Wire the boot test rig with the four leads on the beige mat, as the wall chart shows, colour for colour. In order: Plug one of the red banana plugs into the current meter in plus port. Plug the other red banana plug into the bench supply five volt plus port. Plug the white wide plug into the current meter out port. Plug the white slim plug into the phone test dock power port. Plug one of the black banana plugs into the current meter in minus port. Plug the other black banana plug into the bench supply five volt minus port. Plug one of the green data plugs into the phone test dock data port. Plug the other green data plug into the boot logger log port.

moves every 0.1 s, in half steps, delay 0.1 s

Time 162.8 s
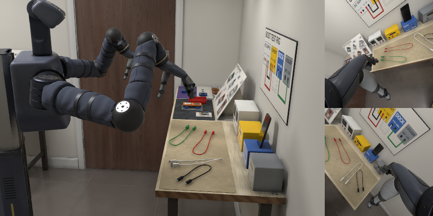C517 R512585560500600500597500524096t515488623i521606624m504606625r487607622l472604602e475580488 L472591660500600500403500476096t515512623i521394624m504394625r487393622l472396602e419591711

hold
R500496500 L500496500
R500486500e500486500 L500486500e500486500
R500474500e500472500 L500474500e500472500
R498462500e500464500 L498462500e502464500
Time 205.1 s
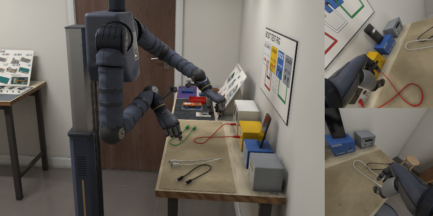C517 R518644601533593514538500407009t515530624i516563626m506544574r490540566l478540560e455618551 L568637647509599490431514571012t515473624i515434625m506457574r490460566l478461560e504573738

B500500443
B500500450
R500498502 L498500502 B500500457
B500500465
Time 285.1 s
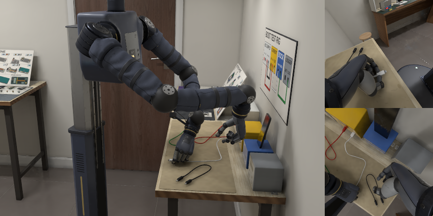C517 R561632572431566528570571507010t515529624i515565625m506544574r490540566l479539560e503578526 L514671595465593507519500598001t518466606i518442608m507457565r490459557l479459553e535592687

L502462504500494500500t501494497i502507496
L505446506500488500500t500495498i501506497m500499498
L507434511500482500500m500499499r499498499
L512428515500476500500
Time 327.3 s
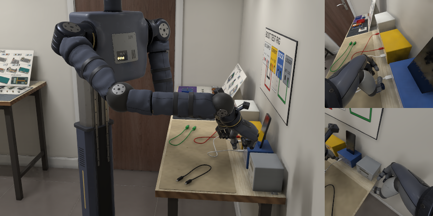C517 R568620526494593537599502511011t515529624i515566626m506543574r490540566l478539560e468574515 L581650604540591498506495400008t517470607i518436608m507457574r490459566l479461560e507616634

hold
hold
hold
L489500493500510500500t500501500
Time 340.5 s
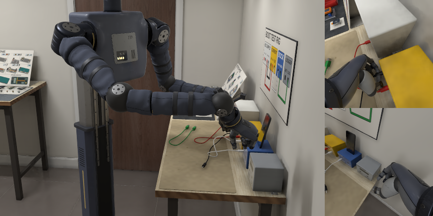C517 R568620526494593537599502511011t515529624i515566626m506543574r490540566l478539560e468574515 L594663654532587463492463407000t516465606i518444608m507455563r490457556l478458551e509606692

L496498500
Li502510494
Lt501491496
Li499512492
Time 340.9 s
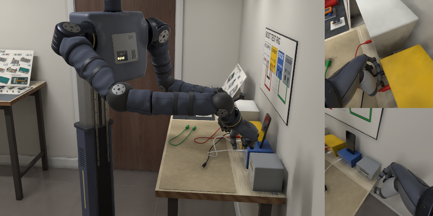C517 R568620526494593537599502511011t515529624i515566626m506543574r490540566l478539560e468574515 L593663654532587462492463407000t518465606i521444609m507455563r490457556l478458551e508606692

Lt502494497i501508495
Lt502496499i501505497
Lt501498499i501503498
Lt500499500i499500500
Lt500501500i500499500
Lt500502500i500497500
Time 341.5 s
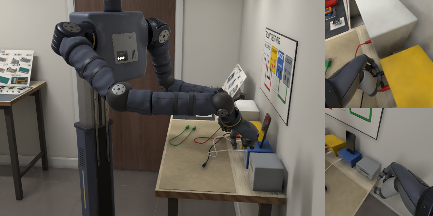C517 R568620526494593537599502511011t515529624i515566626m506543574r490540566l478539560e468574515 L593662654532587462492463407001t518466607i519444609m507455563r490457556l478458551e508606692

Lt500504499i500497499
Lt500506501i499493499m500501503r500501502l500501501
Lt500503500i499495500m500501506r500503503l501503503
Lt500499500m500500507r500502506l500501504
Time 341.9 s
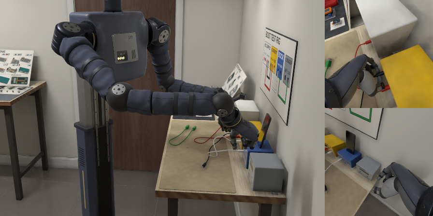C517 R568620526494593537599502511011t515529624i515566626m506543574r490540566l478539560e468574515 L593662654532587462492463407007t518470606i518439608m507456563r490458556l478458551e508606692

Lt500498499m500500506r500501504l500501503
Lm500500505r500500503l500500506
Lm499500504r500500502
Lr500500502
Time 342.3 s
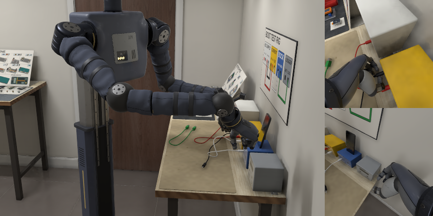C517 R568620526494593537599502511011t515529624i515566626m506543574r490540566l478539560e468574515 L593662654532587462492463407008t518470606i518436608m507456571r490460562l478460556e508606692

L500494500r500500502
L498484500m500500501r500500502
L494472501r500500502
L486460501r500500502
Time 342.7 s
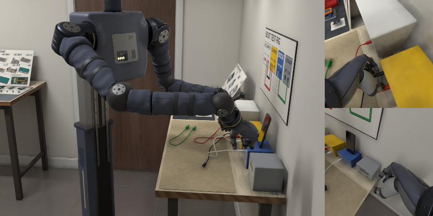C517 R568620526494593537599502511011t515529624i515566626m506543574r490540566l478539560e468574515 L593661654532587463492463407008t518470606i518436608m506456574r490460564l478460559e508605693

L476454504e490488521
L468454503e484486524
L470462503
L480478500
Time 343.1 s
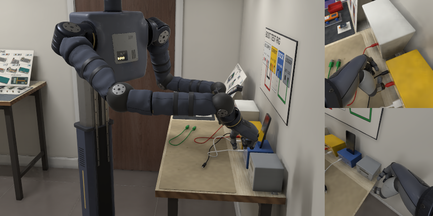C517 R568620526494593537599502511011t515529624i515566626m506543574r490540566l478539560e468574515 L588652654532587463492463407008t518470606i518436608m506457574r490460566l478460559e506603696

L490490499
hold
hold
hold
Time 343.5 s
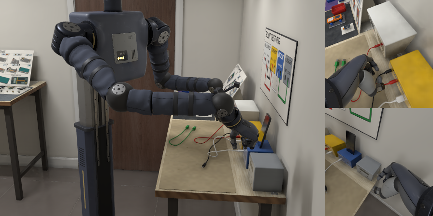C517 R568620526494593537599502511011t515529624i515566626m506543574r490540566l478539560e468574515 L586649655532587463492463407008t518470606i518436608m506457574r490460566l478460559e504603697

hold
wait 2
L502500500
hold
hold
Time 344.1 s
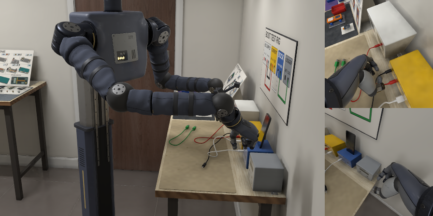C517 R568620526494593537599502511011t515529624i515566626m506543574r490540566l478539560e468574515 L586649655532587462492463407008t518470606i518436608m506457574r490460566l478460559e504603697

hold
L493500489502510500500t500501500i500500499
L483500474504522500500
L471502455506538499500
L464502441510550497500e508482521
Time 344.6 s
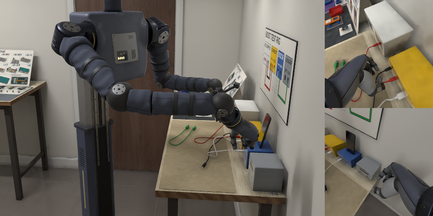C517 R568620526494593537599502511011t515529624i515566626m506543574r490540566l478539560e468574515 L584649652529588461485464408009t518470606i518436608m506457574r490460566l478460559e504602698

L459504432510558495500e514480523
L455504428510562495500e516480520
L454504426509564493500e520484514
L454502424509564491500e523486510
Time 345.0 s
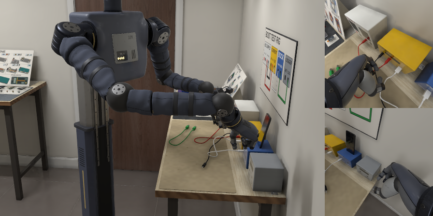C517 R568620526494593537599502511011t515529624i515566626m506543574r490540566l478539560e468574515 L575650638515590459448472419009t518471606i518436608m506457574r490460566l478460559e507599702

L454500424507564491500
L456500426505564491500
L456500426505562489500
L454500426503562488500e532492495
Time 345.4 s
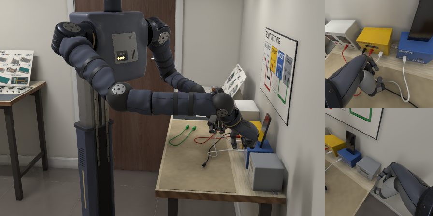C517 R568620526494593537599502511011t515529624i515566626m506543574r490540566l478539560e468574515 L565650622502592461415481451009t518471606i518436608m506457574r490460566l478460559e512596703

L454498424501564488500e536492494
L456500424501564488500e537496488
L456504426499560488500e535500484
L459508430497558490500e532500483
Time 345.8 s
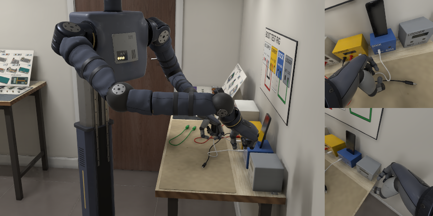C517 R568620526494593537599502511011t515529624i515566626m506543574r490540566l478539560e468574515 L555650606493593464401490495009t518471606i518436608m506457574r490460566l478460559e519596701

L464520439497552492500
L471532449497542492500
L478540460495532494500
L483538472496524496500
